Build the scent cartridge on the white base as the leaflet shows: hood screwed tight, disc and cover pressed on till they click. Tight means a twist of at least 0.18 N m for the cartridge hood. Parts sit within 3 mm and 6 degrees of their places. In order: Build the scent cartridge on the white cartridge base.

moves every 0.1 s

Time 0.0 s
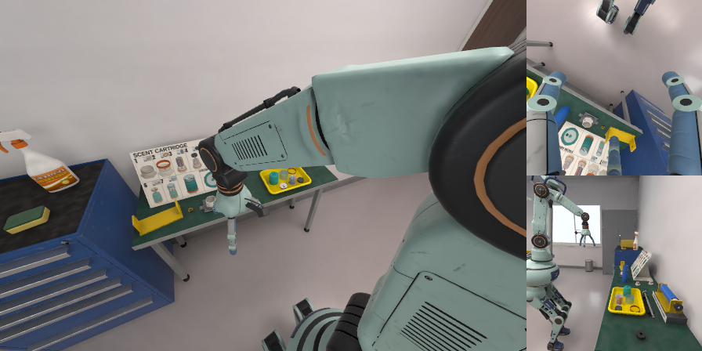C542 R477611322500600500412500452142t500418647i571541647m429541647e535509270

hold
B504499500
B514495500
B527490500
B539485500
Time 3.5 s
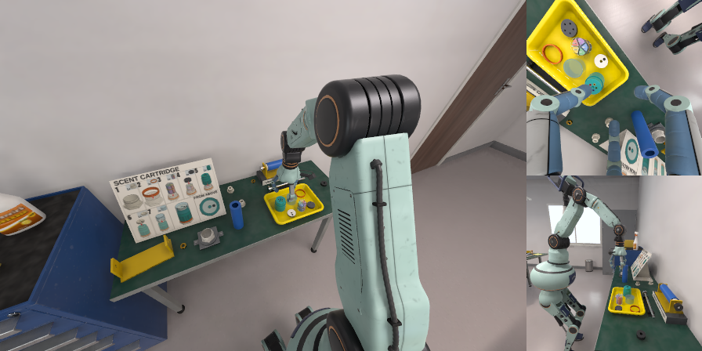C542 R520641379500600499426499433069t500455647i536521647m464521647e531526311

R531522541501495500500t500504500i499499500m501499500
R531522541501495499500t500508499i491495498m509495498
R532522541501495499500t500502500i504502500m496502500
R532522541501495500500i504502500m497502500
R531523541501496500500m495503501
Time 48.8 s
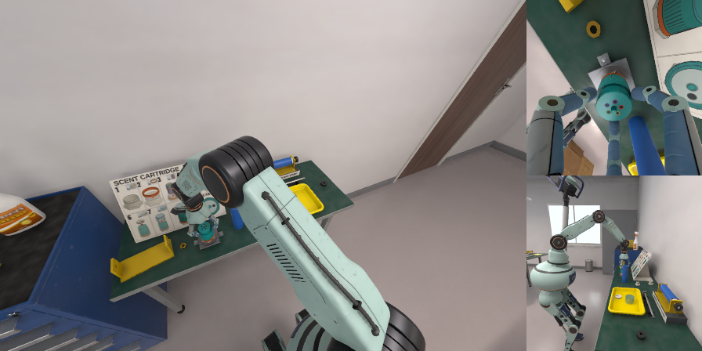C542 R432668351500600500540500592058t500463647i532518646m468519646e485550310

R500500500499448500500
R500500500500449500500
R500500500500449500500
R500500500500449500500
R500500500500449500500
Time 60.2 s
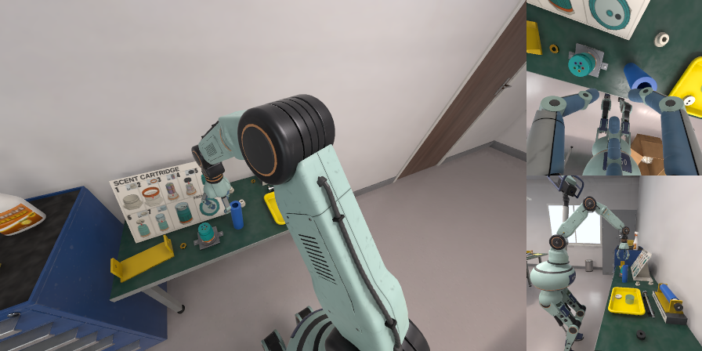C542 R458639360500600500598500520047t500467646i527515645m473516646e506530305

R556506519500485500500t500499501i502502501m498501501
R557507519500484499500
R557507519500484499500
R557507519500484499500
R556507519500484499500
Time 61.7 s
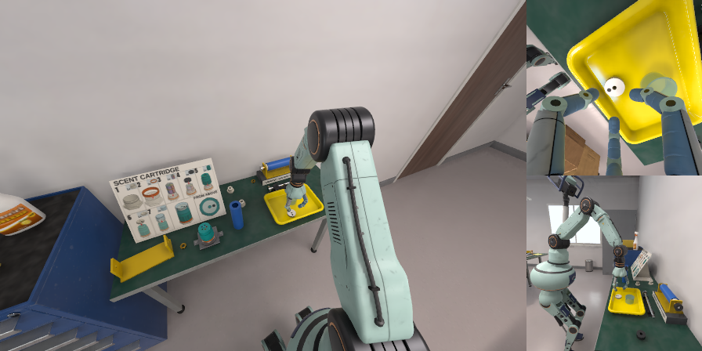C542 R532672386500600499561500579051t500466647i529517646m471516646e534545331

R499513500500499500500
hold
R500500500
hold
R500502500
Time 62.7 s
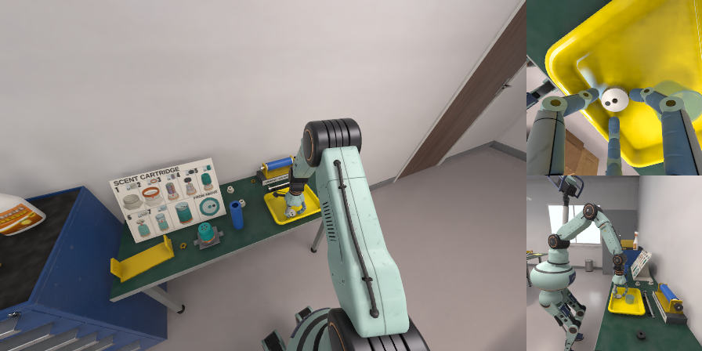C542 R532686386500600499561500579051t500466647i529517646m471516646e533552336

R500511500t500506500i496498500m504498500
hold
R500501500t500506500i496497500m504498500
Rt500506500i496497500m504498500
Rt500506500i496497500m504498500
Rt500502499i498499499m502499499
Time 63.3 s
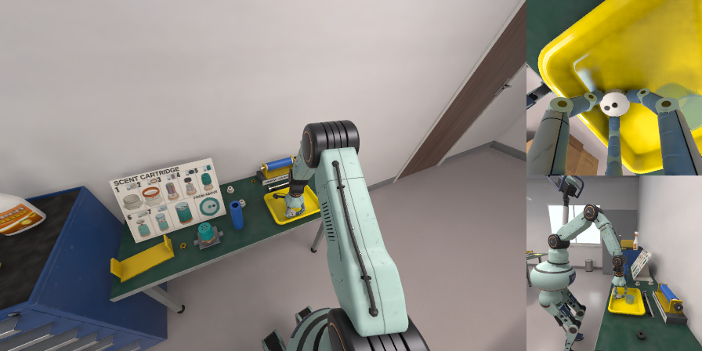C542 R532688386500600500561500579040t500473647i525515647m475514647e533554337

Rt500510496i488493495m512493495
Rt500518492i478487489m522487489
Rt500522489i473484485m526484485
R500497500t500521490
R500486500i475485486
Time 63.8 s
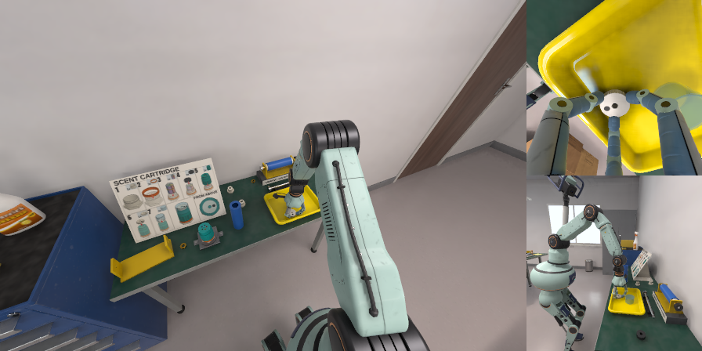C542 R532687386500600500561500579036t500475646i523514646m477513646e533554337

R500473500i475484486
R500459500m526486486
R499450499500499500500
R495445498500493500500
R487445496499486500500
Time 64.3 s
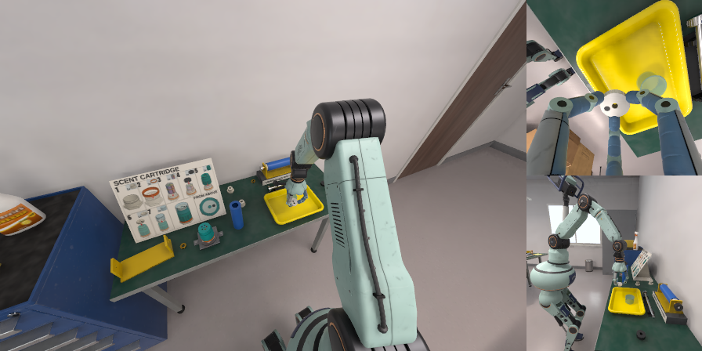C542 R531661385500600501555499584036t500475646i523514646m477514646e534539326

R475452492499482500500
R463461488499480500500
R454472485499478500500
R449481484499476500500
R445487483500475500500
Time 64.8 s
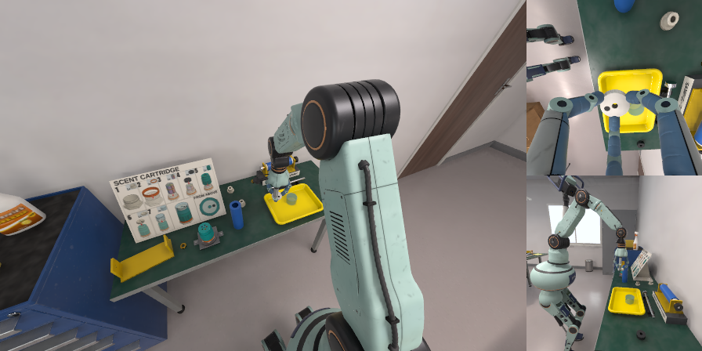C542 R507644377500600501515499599036t500475646i523514646m477514646e526528312

R445492482500474500500
R445495481499474500500
R444495482499473501500
R445496482499473501500
R444496481500473501500
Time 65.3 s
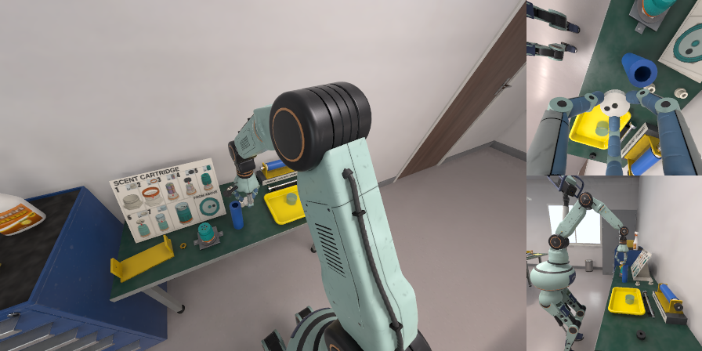C542 R477641367500600500465500594036t500475646i523514646m477514646e515528307

R444496482500474501500
R446496482499475500500
R445497482499476500500
R445501481500477501500
R447510482500479501500
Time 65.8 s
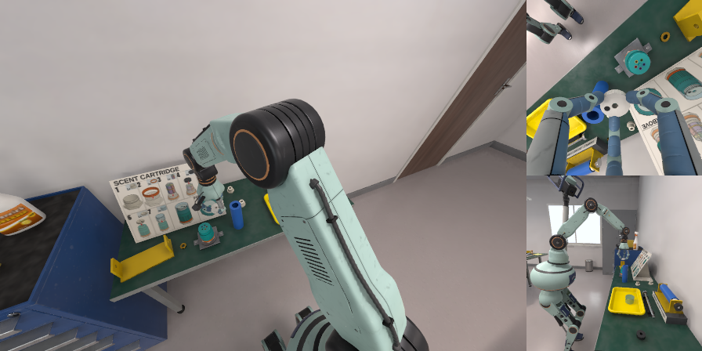C542 R449640357501600500429500571036t500475646i523514646m477514646e501532305

R453521485500482501500
R464536489500486501500
R478542493500491501500
R490536496
R498524499
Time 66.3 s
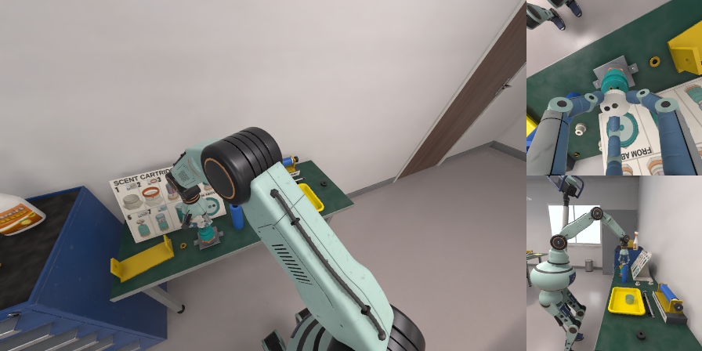C542 R432658351500600500415500553036t500475646i523514646m477514646e489545307

R501512500
R501503500
R500500500
hold
Rt500525488i470480480m532483480
R500501500500499500500t500527486i467479477m534481477
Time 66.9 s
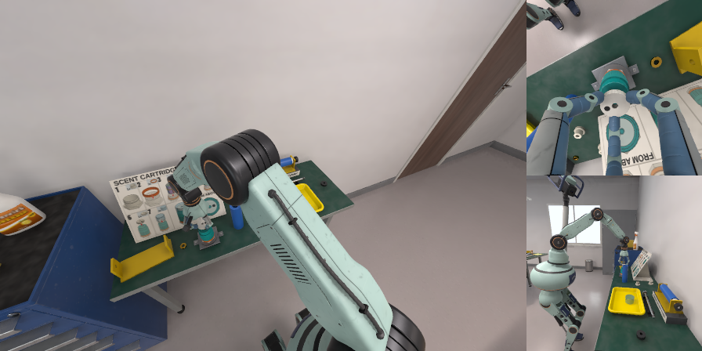C542 R432660351500600500415500553036t500475646i523514646m477514646e488546308

R500503499500498500500
R500504499i466480476
R500505500
R500505500
R500505500
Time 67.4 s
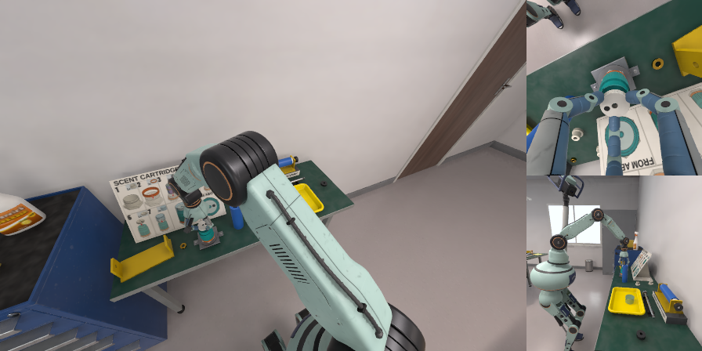C542 R432663351500600500414500552036t500475646i523514646m477513646e487547309

R500505500
R500505500
R500505500
R500506500
R500506500
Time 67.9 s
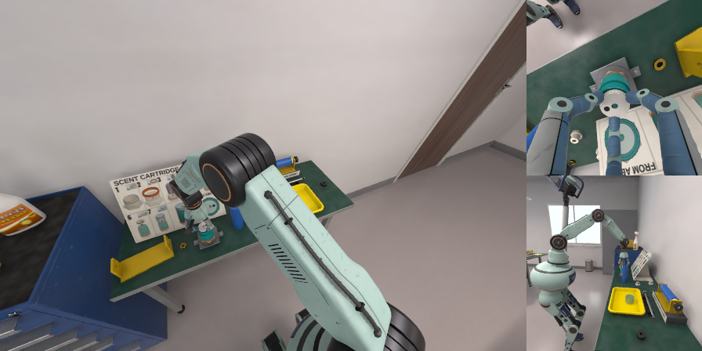C542 R432665351500600501414499552036t500475646i523514645m477513645e486548309

R500508500
R500510500
R500512500i467480478
R500514500t500528485m533481478
R501515499
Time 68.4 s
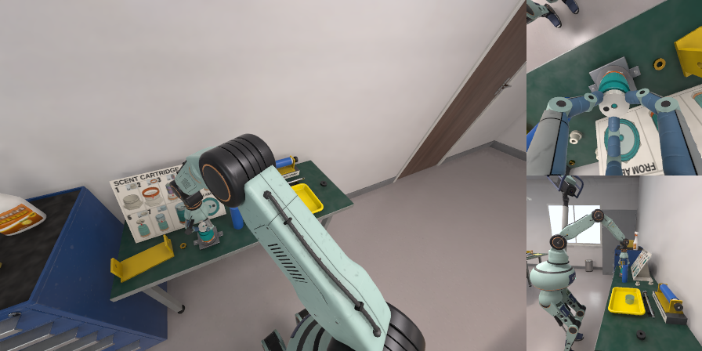C542 R432665352499600501414499552036t500474646i523513645m477513645e485549310

R499501500
R500501500
hold
hold
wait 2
R500500500
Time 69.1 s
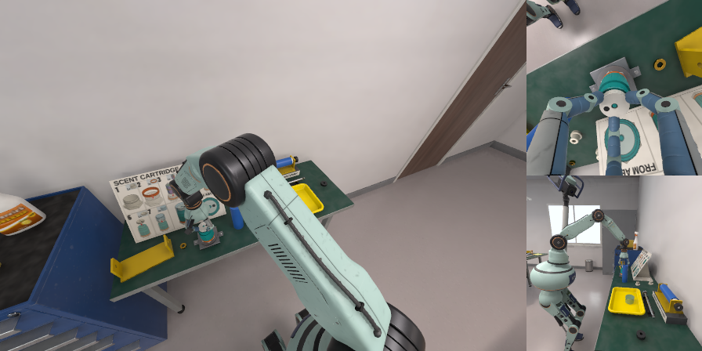C542 R432665351500600500414500552036t500475646i523513645m477513645e486549309

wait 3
R500501500500499500500t500522490i474485485m527485485
R500502500t500508497i490494496m510495496
Rt500499500i501500500m499500500
Rt500497500i503501500m498501500
R500501499500501500500t500495500i504502500m497502500
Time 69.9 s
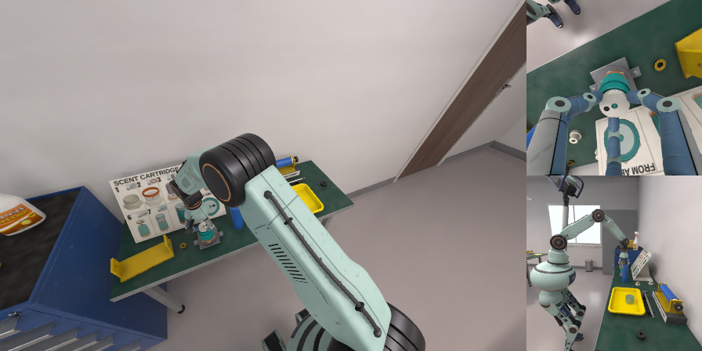C542 R432665351500600500414500551039t500473646i524514645m475513646e486549309

R500499499t500485500i513507500m488508500
R500493500i512506501m486509501
R500488500i508504501m491506501
R501482500t500497501m497502501
R502475501
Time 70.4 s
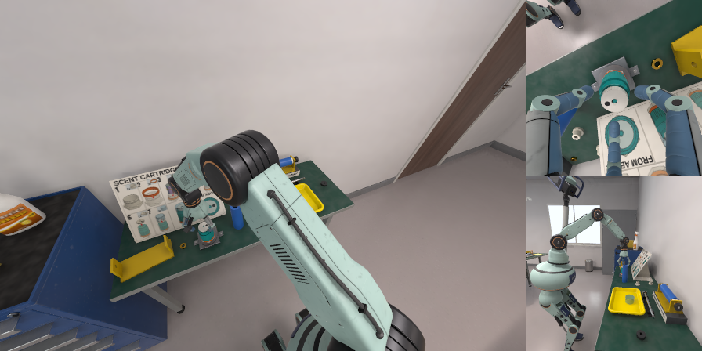C542 R432661351500600500414499552068t500458646i536521646m463522647e488546308

R508466505m501499500
R516459510
R529464516
R540475521
R546486524
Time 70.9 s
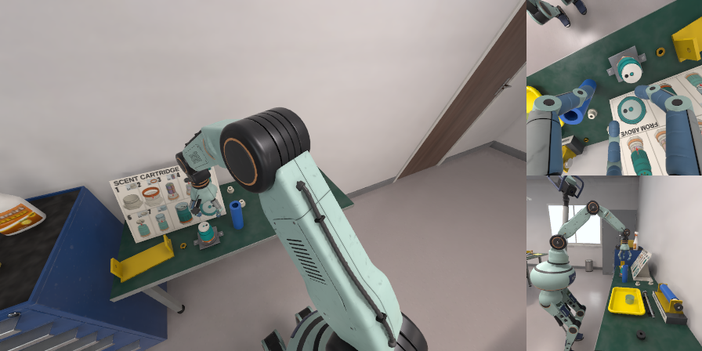C542 R442643357499600501414499551068t500458647i536521647m464521647e499535306

R548494526
R548501527
R549505527
R550506527
R549507526
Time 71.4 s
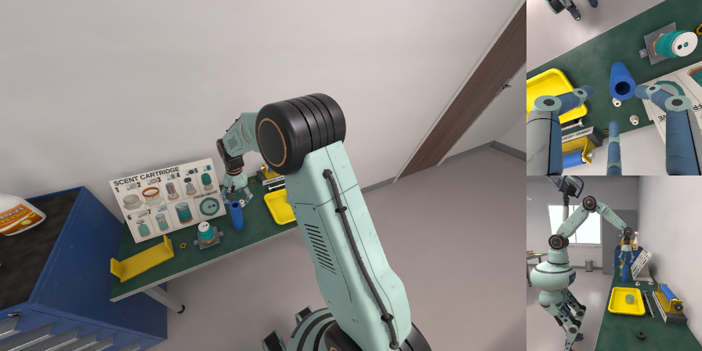C542 R472642373499600500414499551068t500458647i536521647m464521647e511532311

R549507527
R548507526
R549507526500500499500
R549507526
R549507527
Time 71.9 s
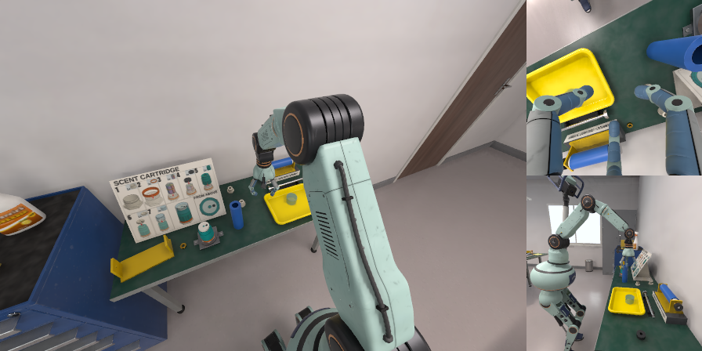C542 R499646388499600500414500551068t500458647i536521647m464521647e521535319

R549507527
R548508526
R547512525
R543521523
R538531520
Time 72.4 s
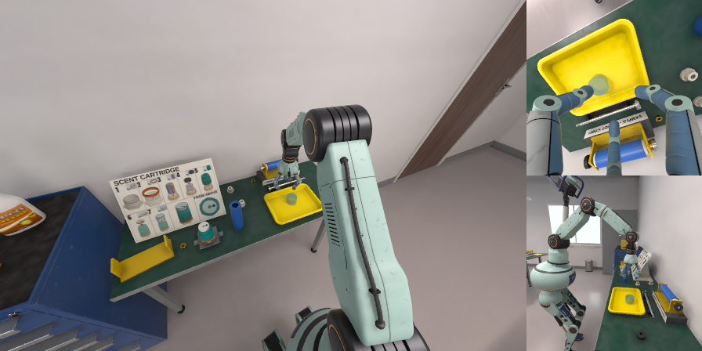C542 R523651401499600500414500551068t500458647i536521647m464521647e532544330

R528540515
R517543510
R509536505
R503526502
R500513500
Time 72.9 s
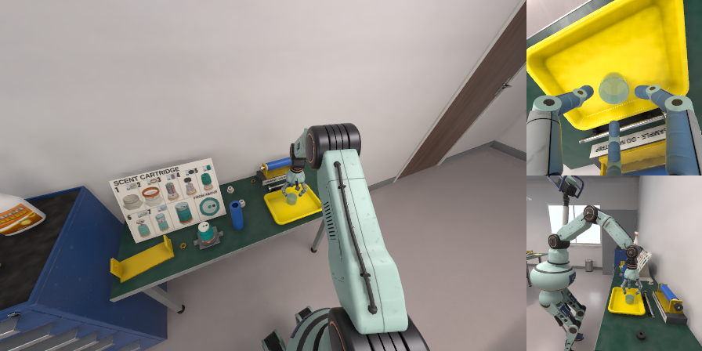C542 R534672408500600500414500551068t500458647i536521647m464521647e536557339

hold
hold
hold
R500507500
R501514501
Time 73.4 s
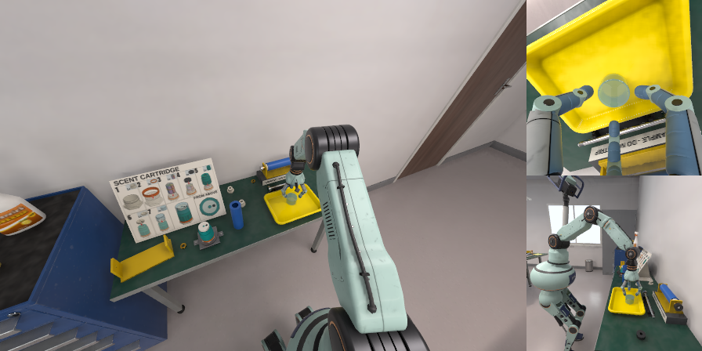C542 R534674408500600500414500552068t500458647i536521647m464521647e536558340

R501517501
R501517500
R500514500
R500510500500499500500t500506500i496498500m504498500
R500505500
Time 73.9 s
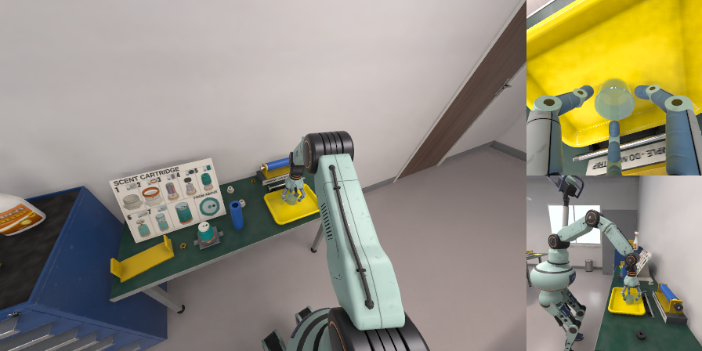C542 R534682408500600500414500551068t500458647i536521647m464521647e536563342

R500502500500501500500t500506500i496498500m504497500
Rt500506500i496498500m505497500
Rt500506500i496498500m505497500
Rt500501500i500499500m505498500
Rt500507498i493495498m507496498
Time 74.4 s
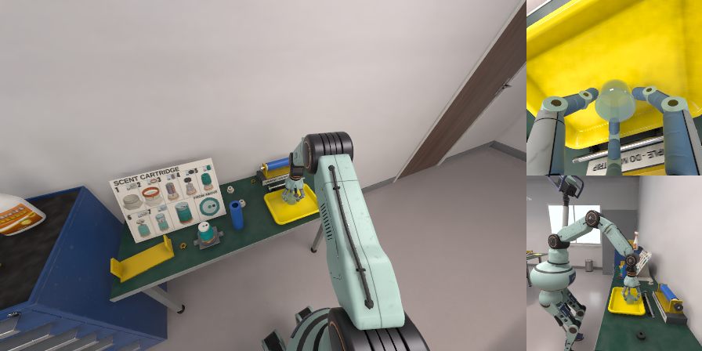C542 R534683408500600500414500552055t500466648i532519647m469518647e536564342

Rt500517494i479488492m520488492
Rt500527489i467482484m530482484
R500498500t500528488i466481482m532481482
R500488500
R500475499
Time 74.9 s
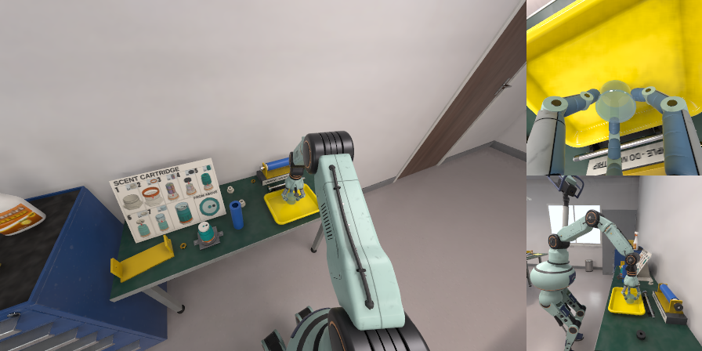C542 R534681408500600500414500552050t500468646i530518646m471517646e536562341

R499460499
R497449498
R488445494
R477448488
R466458482
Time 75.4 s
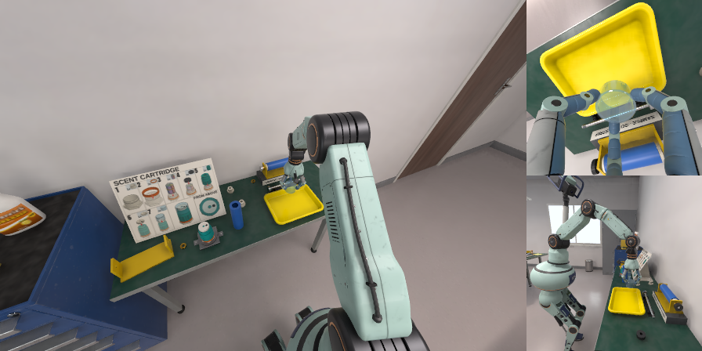C542 R529654405500600501414500552050t500468646i530518646m471517646e533545331

R458467478
R452476475
R448483473
R447489472
R447492472
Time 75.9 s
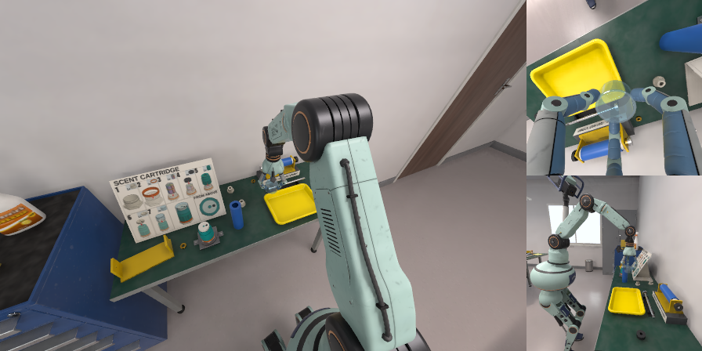C542 R503642390500600500414500552050t500468646i530518646m471517646e523534319

R448493472
R448493471
R448492472
R446492471
R447493472
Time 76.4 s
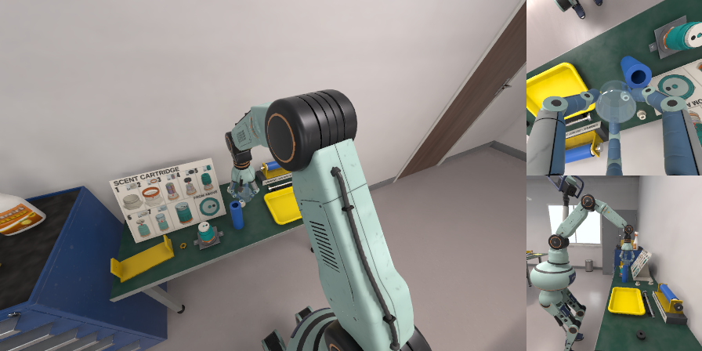C542 R473638374500600500414500552050t500468646i530518646m471517646e512531310

R448493472
R447493472
R448495472
R449504473
R452515474
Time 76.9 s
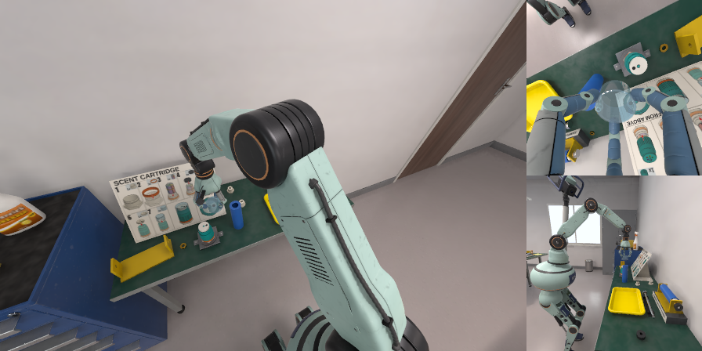C542 R447635360500600500414500552050t500468646i530518646m471517646e500533305

R464530480
R475540487
R487538494
R495529497
R500515499
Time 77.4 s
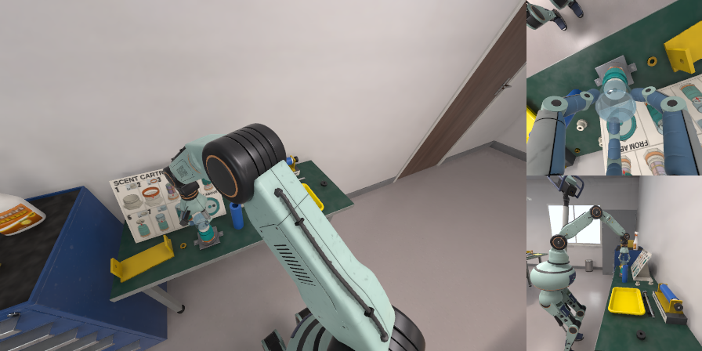C542 R433653351501600500414501552050t500468646i530518646m471517646e489543307

hold
hold
hold
Rt500528487i466480481m533480481
R500501500t500529487i465479480m534479480
R500502500i464479480m535479480
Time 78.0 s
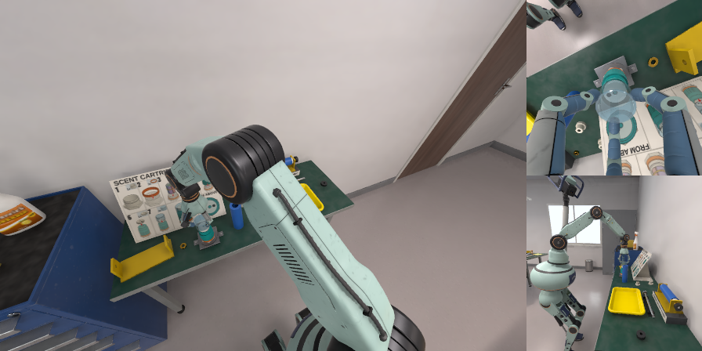C542 R433655351500600500414500552050t500469646i530518646m471517646e489543307

R501504500
R501505500
R500506500
R500506500
R500505500
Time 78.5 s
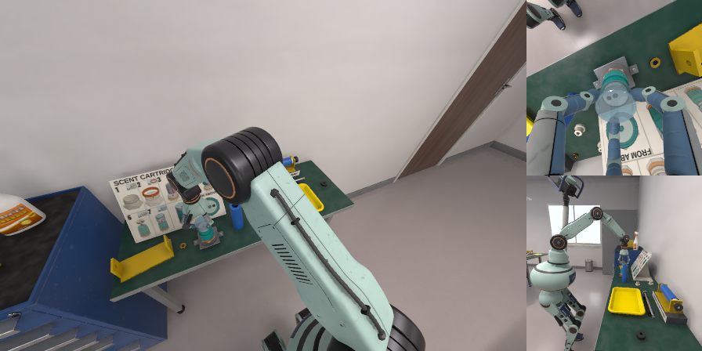C542 R433658351500600500414500552051t500468646i530518646m471517646e489545308

R500505500
R500505500
R500505500
R500506500
R500506500
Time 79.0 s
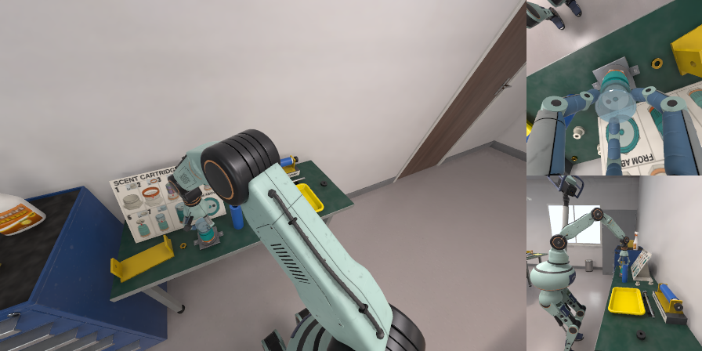C542 R433661351500600500414500552051t500468646i530518646m471517646e488546308

R500506500
R500506500
R500506500
R500505500
R500505500
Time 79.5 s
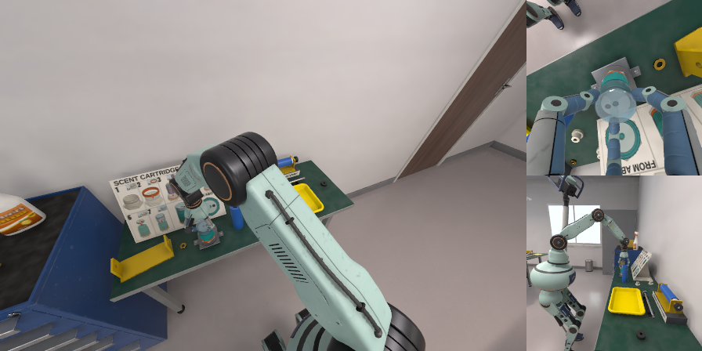C542 R433664351500600500414500552051t500468646i530518646m471517646e487548309

R500505500m536480479
R500506500
R500508500
R500510500
R500512500
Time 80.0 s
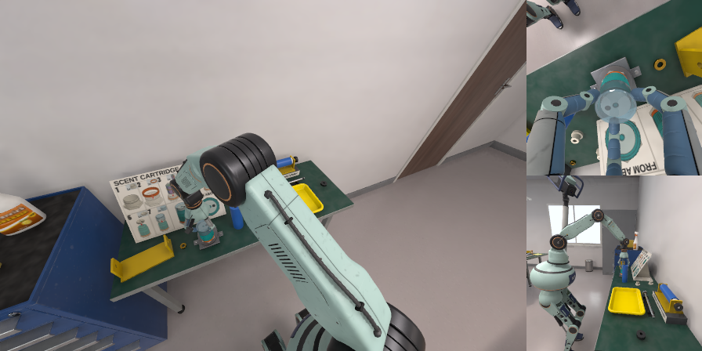C542 R432665352500600500414500552051t500468646i530518646m471517646e486549310

R500514500
R500515500
R499501501500500500500
hold
hold
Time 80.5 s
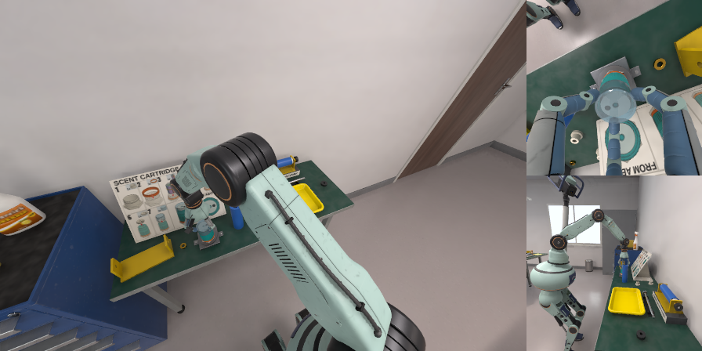C542 R433664351500600500414500552051t500468646i531517646m471517646e487548309

R500502500
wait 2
R500501499500499500500t500524490i470483485m529483485
Rt500510497i487493496m512493496
R500501500t500499500i501500500m499500500
R500500500t500497500i502501500m498501500
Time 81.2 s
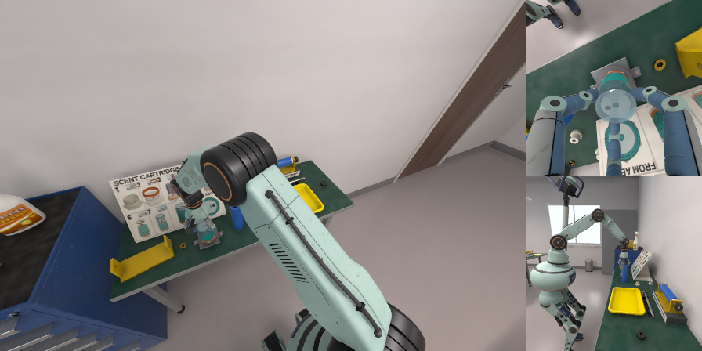C542 R433664351499600500414499551053t500467646i531519646m470517646e487548309

R500499500t500495500i504502500m497502500
R500498500t500490500i507504500m493504500
R500493500
R500488500t500495500i503501500
R500481500m499501500
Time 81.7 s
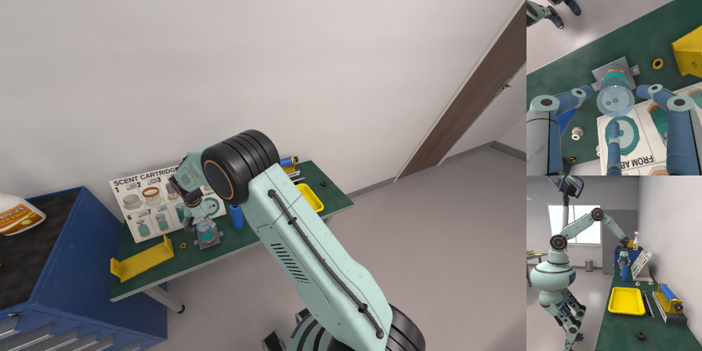C542 R433660351499600500414499551071t500457646i538522646m462522646e488546309

R500474499500501499500
R501464499
R504457497500500500500m500500501
R514458488
R524466479
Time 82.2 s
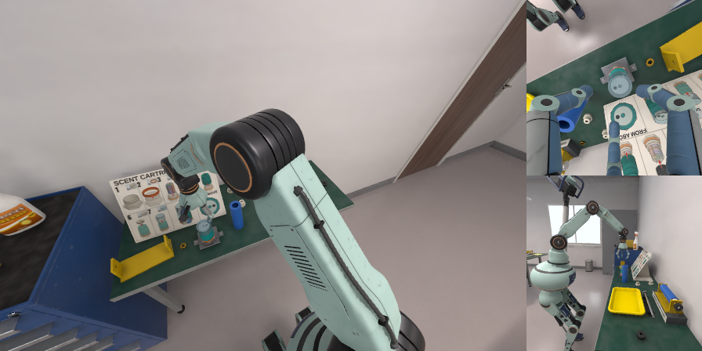C542 R436642349499600500414499552071t500457646i538522646m462522647e495535302

R531475473
R534483471
R529490475
R520494483
R510497491
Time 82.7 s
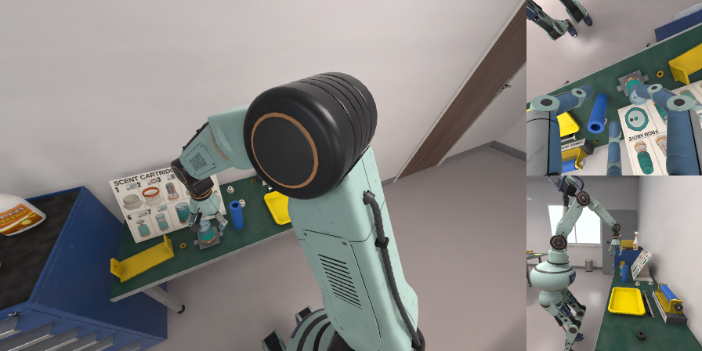C542 R452633336499600501414499552071t500457646i538522646m462522647e508521292

hold
R500500500
hold
hold
hold
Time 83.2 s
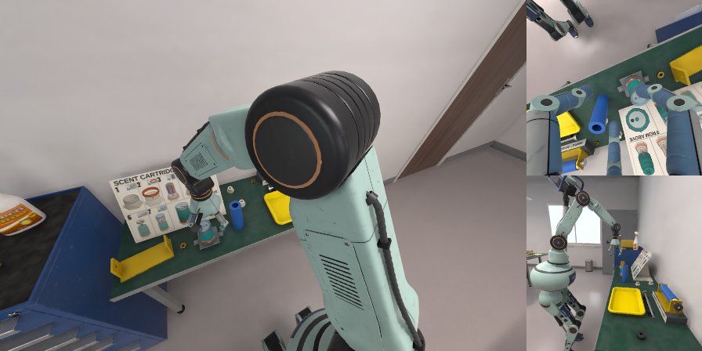C542 R452632335500600500414500552071t500457646i538522646m462522647e509521291

hold
hold
hold
hold
hold
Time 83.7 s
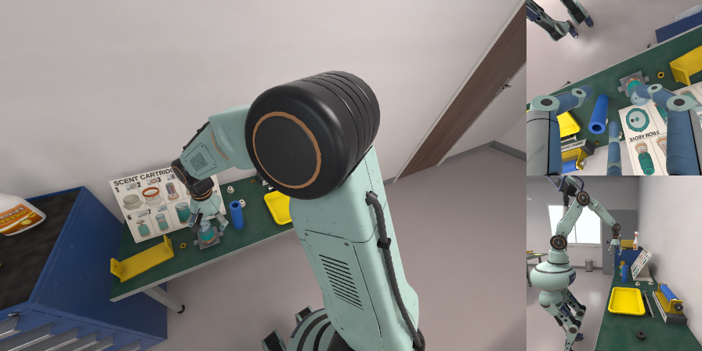C542 R452632335500600500414500552071t500457646i538522646m462522647e509521291

done
